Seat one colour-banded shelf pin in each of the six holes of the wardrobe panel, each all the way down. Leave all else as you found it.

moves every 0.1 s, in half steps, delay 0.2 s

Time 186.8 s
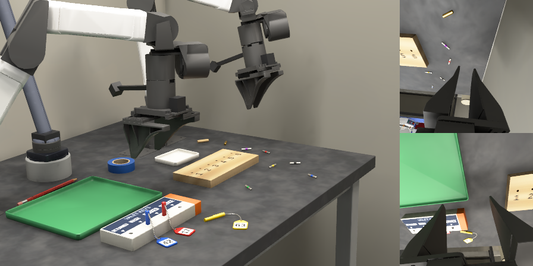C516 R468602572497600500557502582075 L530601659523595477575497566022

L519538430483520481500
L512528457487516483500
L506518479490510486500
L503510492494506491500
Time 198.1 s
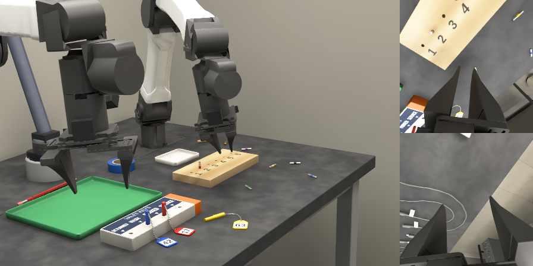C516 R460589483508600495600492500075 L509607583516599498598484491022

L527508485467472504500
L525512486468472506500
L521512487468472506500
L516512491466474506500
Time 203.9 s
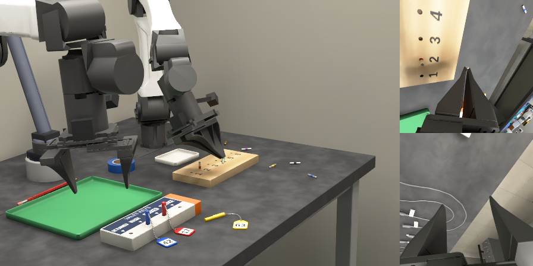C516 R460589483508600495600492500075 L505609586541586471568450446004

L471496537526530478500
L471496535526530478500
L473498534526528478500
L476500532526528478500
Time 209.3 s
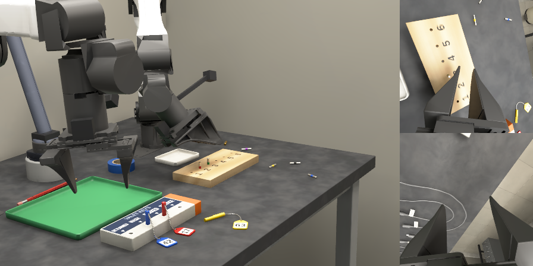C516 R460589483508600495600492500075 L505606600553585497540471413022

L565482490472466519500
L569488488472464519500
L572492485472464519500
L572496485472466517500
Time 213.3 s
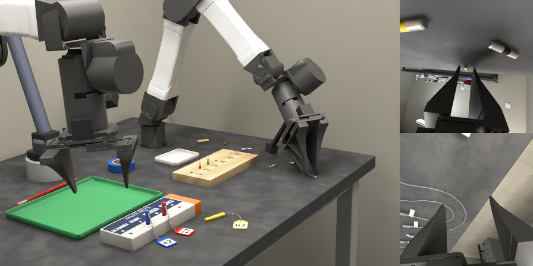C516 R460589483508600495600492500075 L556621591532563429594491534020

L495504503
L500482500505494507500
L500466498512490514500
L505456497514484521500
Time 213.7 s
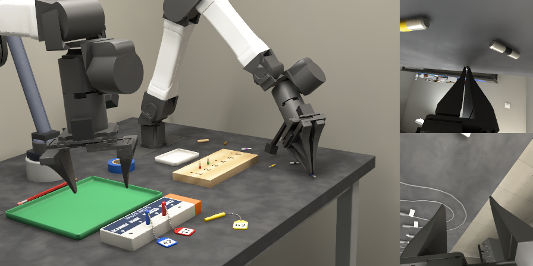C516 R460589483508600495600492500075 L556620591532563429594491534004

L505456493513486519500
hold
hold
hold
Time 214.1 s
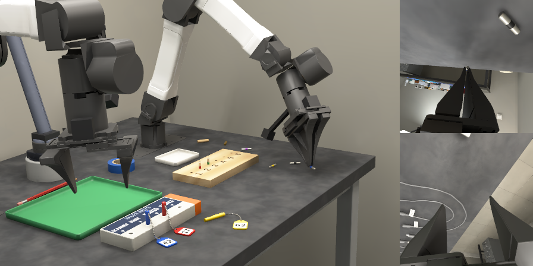C516 R460589483508600495600492500075 L556616592529571436592498540004

hold
L502504502502490513500
L503504507502482521500
L501500504503476527500
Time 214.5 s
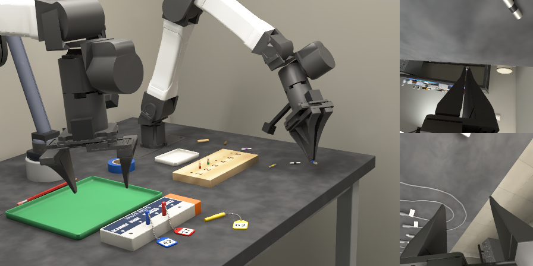C516 R460589483508600495600492500075 L557613591530572438591499542004

L499498506503472529500
L496496509502470531500
L492498513500472533500
L483498513500472533500
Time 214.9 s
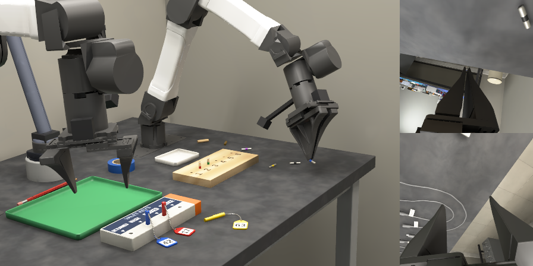C516 R460589483508600495600492500075 L556613592526578443583513555004

L475496512498474534500
L472490511498474532500
L471486513498474532500
L467490516498472532500
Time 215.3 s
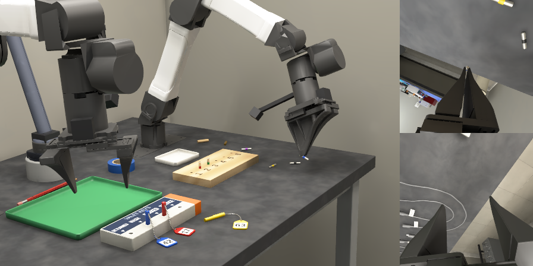C516 R460589483508600495600492500075 L552612594519582446568529567004

L460494521500472535500
L455494522500472533500
L447492525500472533500
L442488526498472532500
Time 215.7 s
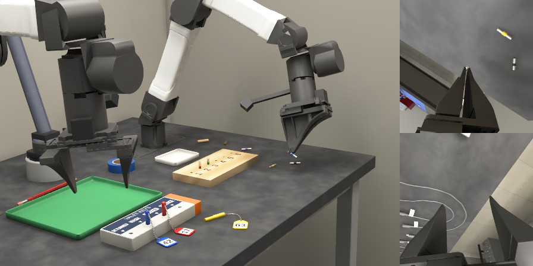C516 R460589483509600495600491500075 L546611598510586450549540578004

L442486526498472532500
L442486526498472532500
L442488526500472533500
L442490526500472533500
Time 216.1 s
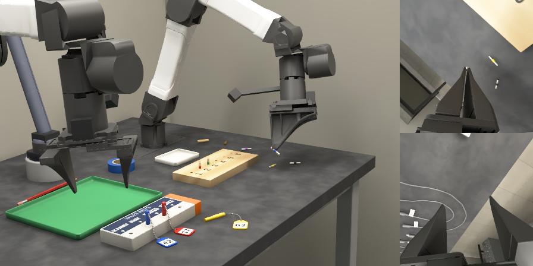C516 R460589483509600495600491500075 L536610602501587451526547585004

L442492526498472532500
L442492526498470532500
L445492524498470532500
L449492523500472533500
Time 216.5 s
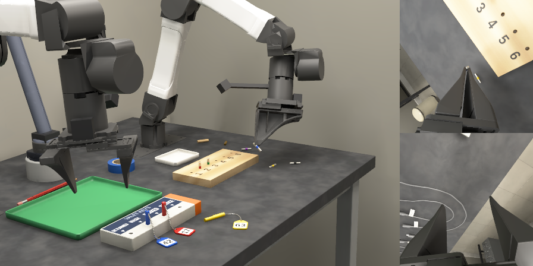C516 R460589483509600495600491500075 L527610607492587452501549587004

L452494520500472533500
L454496518498472532500
L456496516498470532500
L460496517498470532500
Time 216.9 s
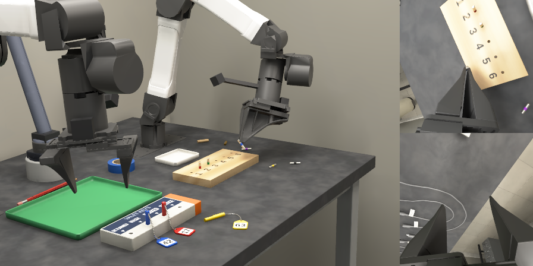C516 R460589483509600495600491500075 L518610612483585451476545586004

L463498514500470533500
L468502510500472533500
L472506507500472535500
L477504506500470535500
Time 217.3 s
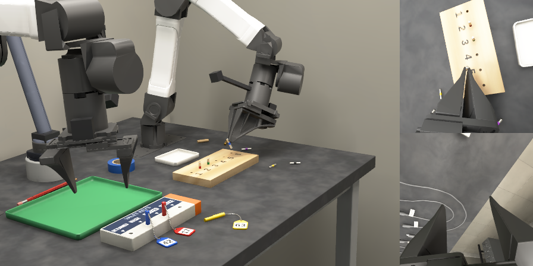C516 R460588483509600495600491500075 L511610615476582448453537580004

L479504504499470536500
L484508501500472535500
L489510496499476530500
L494512491500486522500
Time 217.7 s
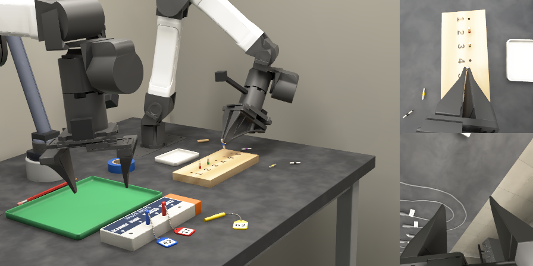C516 R460588483509600495600491500075 L508611616470577444434526570004

L497514485499498514500
L498512487500502510500
L500508488499502508500
hold
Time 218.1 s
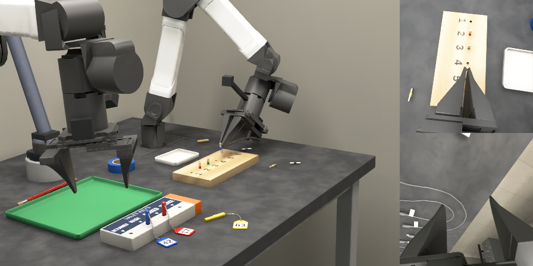C516 R460588483509600495600491500075 L506614615464574442427516566004

L503500492
L505498495498500502500
hold
L503498494
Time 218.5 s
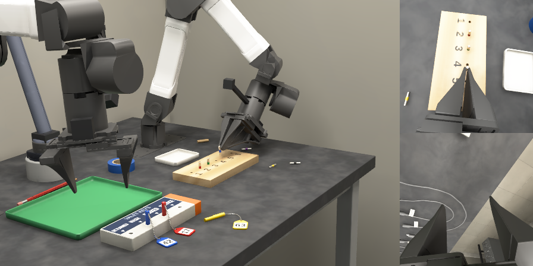C516 R460588483509600495600491500075 L506615614462573443427515567004

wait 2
L489502492499504504500
L479504490499506508500
L482506489499506508500
L490506490499506506500
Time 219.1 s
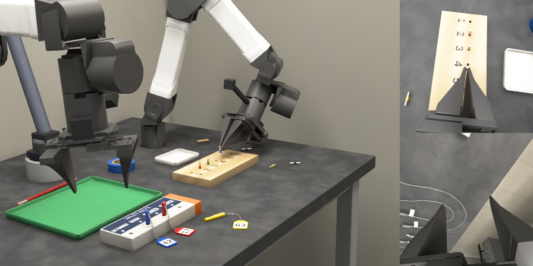C516 R460588483509600495600491500075 L506615614462573443428514568004

L493506493499504506500
hold
L501502496499502504500
L501504494499502504500
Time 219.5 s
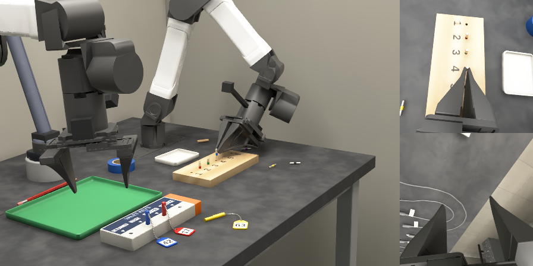C516 R460588483509600495600491500075 L504616613458572445430513570004

L497506495
L494510499501502504500
L494516499
L494520499
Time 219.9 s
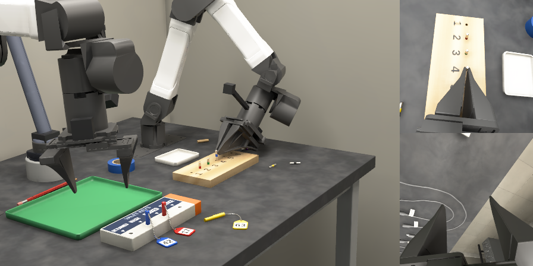C516 R460588483509600495600491500075 L504617612456571445429511570004

L498522500
L498518500504502501500
L498514500
hold
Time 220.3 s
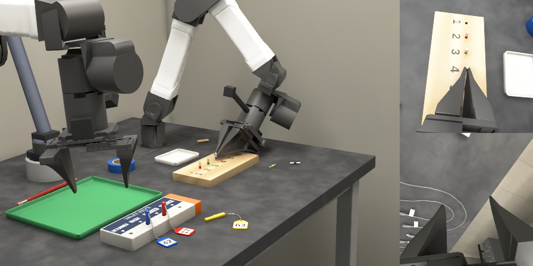C516 R460588483509600495600491500075 L504618612455570445429510570004

hold
L498508502502502500512
L498506500504502499500
L502490498512500490500
L509474498522498480500
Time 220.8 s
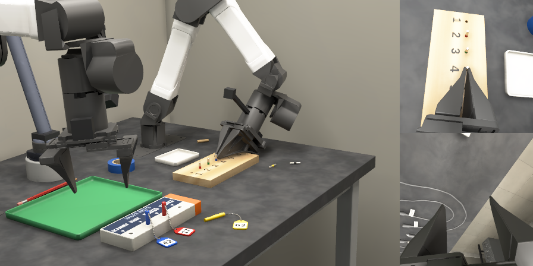C516 R460588483509600495600491500075 L504619612455571446430509570004

L517462495528498471500
L523464494530498469506
L532472494534498468500
L540478493534496468500
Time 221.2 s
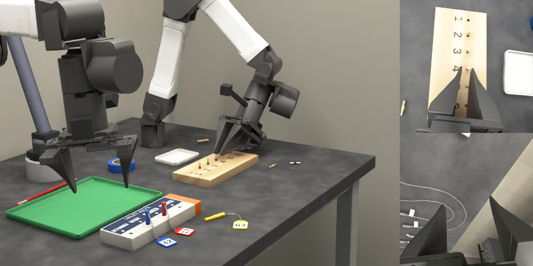C516 R460588483509600495600491500075 L505616611462580453430508571016

L546484492534496470500
L550488491534496472500
L555490490536498470500
L559492488534498470500
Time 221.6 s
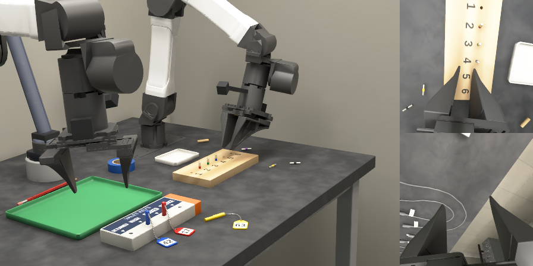C516 R460588483509600495600491500075 L510612610478592469430507571022

L559498488534496472500
L555502488536496472500
L549504489536496472500
L543504489536496472500
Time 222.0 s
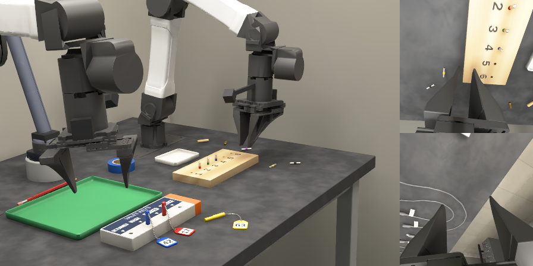C516 R460588483509600495600491500075 L522611608500600491430506571022

L536506492534496472500
L529510495534496472500
L516514501533496476500
L509518504530496479500
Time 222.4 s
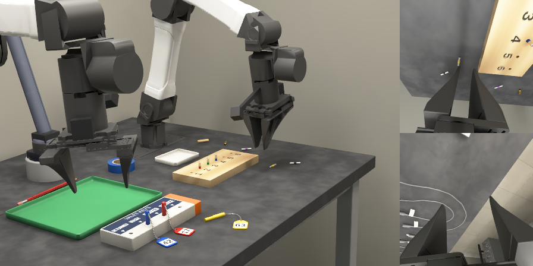C516 R460588483509600495600491500075 L530612606518597514429504570022

L506514503523498484500
L504508503516500489500
hold
L500504500
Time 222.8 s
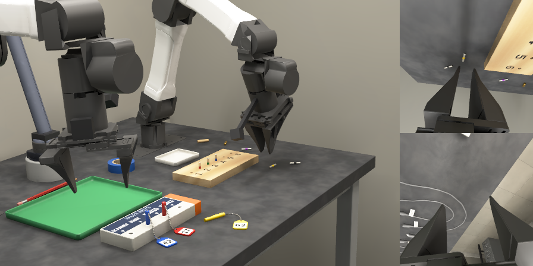C516 R460588483509600495600491500075 L532615607531590531428501569022

hold
hold
L502514502512498492500
L505524505521498486500
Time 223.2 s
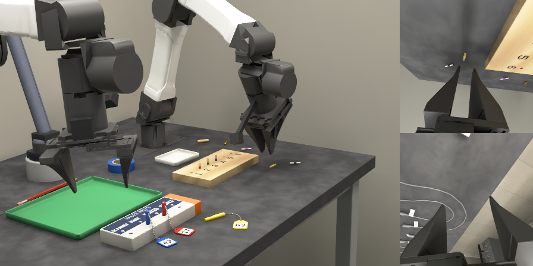C516 R460588483509600495600491500075 L532615607533588533428501569022

L504530509528498483500
L504530513528498481500
L504530509528498481500
L505528505526498480500
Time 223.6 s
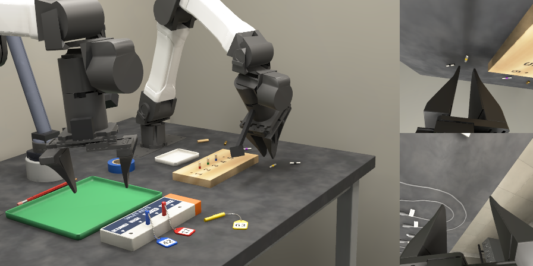C516 R460588483509600495600491500075 L533618607541581543427500568022

L501528504519500487500
L500522502
L499518504505500497500
L497518506
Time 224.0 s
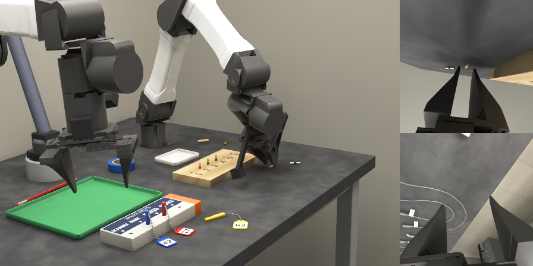C516 R460588483509600495600491500075 L534623608548570553426499568022

hold
hold
L497510504504500501478
hold
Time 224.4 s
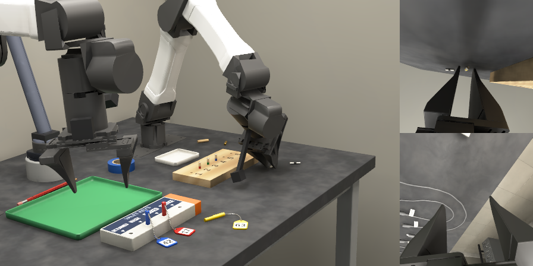C516 R460588483509600495600491500075 L534624608548570553426499568022

hold
hold
L498508502502502500500
L500490500497502506500
L502468498492504511500
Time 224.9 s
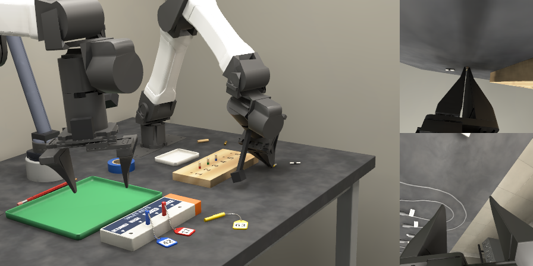C516 R460588483509600495600491500075 L534624608548570553426499568003

L503448494486510520500
L509438494482512521500
L511448494483510513500
hold
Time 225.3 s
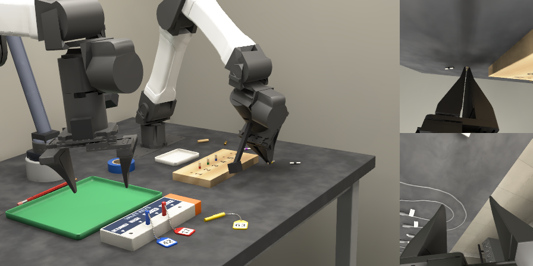C516 R460588483509600495600491500075 L534620608543576549429494571003

hold
hold
L505486497488504508500
L507484497479506516500
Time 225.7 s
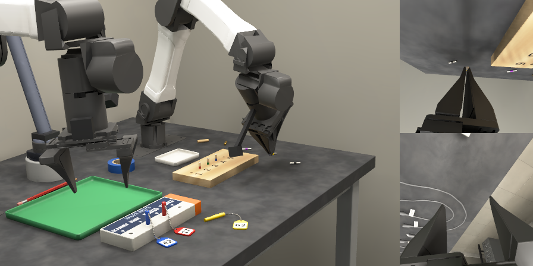C516 R460588483509600495600491500075 L535616608542579544432495573004

L502480502471510523500
L493480507471510527500
L482482511470512531500
L475484516472512531500
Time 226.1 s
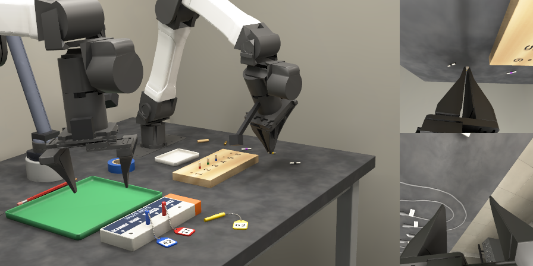C516 R460588483509600495600491500075 L535614609533588533436495576004

L468486521472512531500
L463484522472512531500
L459484523470512531500
L457484523470512531500
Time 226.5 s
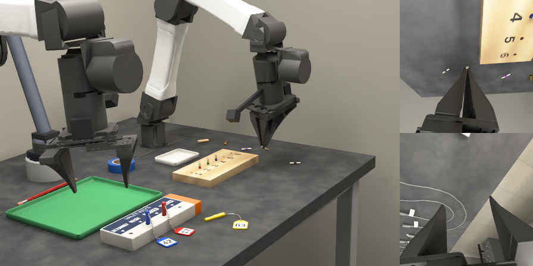C516 R460588483509600495600491500075 L531612611516598515442497582004

L457486525472512531500
L455488524472512531500
L455494522472510533500
L456498520471510535500
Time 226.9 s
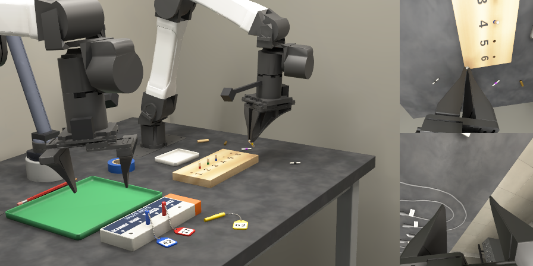C516 R460588483509600495600491500075 L524610615496600497449501586004

L458500517471510535500
L463504516473510536500
L470508511471510535500
L480510509472510533500
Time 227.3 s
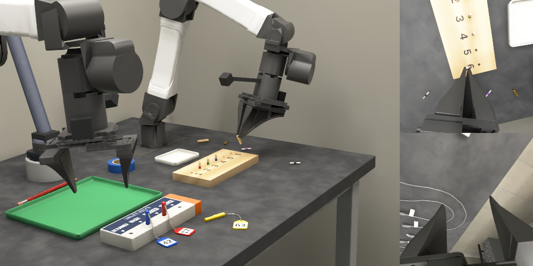C516 R460588483509600495600491500075 L517609619476595480454507589004

L485510503472510529500
L490510500475508526500
L491510494484506521500
L491514492493506517500
